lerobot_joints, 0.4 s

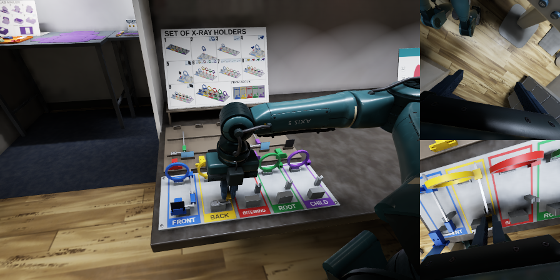R joints 92 63 -100 124 -93 81 82, 368 -240 50, 0 3 -100, -35 -94 -2, 11. L joints 24 112 -4 125 120 -96 31, 285 379 242, 0 0 -100, 0 100 0, 110. Torso joints 276. Base. Head -29 37. Camera 105 -42 463, 70 -39 -60, -48 -87 0
{"right_j1.pos": 91.9, "right_j2.pos": 63.0, "right_j3.pos": -100.0, "right_j4.pos": 124.1, "right_j5.pos": -93.1, "right_j6.pos": 81.5, "right_j7.pos": 81.9, "right_grip.pos": 10, "left_j1.pos": 24.5, "left_j2.pos": 112.5, "left_j3.pos": -3.6, "left_j4.pos": 124.8, "left_j5.pos": 119.6, "left_j6.pos": -95.5, "left_j7.pos": 30.8, "left_grip.pos": 100, "t1.pos": 276.1, "forward.pos": 0.0, "left.pos": 0.0, "turn_left.pos": 0.0, "pan.pos": -29.0, "tilt.pos": 37.1}

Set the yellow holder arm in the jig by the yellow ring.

{"right_j1.pos": 91.8, "right_j2.pos": 62.0, "right_j3.pos": -100.1, "right_j4.pos": 122.9, "right_j5.pos": -93.7, "right_j6.pos": 82.1, "right_j7.pos": 81.8, "right_grip.pos": 0, "left_j1.pos": 24.5, "left_j2.pos": 112.5, "left_j3.pos": -3.6, "left_j4.pos": 124.8, "left_j5.pos": 119.6, "left_j6.pos": -95.5, "left_j7.pos": 30.8, "left_grip.pos": 100, "t1.pos": 276.2, "forward.pos": 0.1, "left.pos": -0.1, "turn_left.pos": 0.0, "pan.pos": -28.9, "tilt.pos": 37.1}
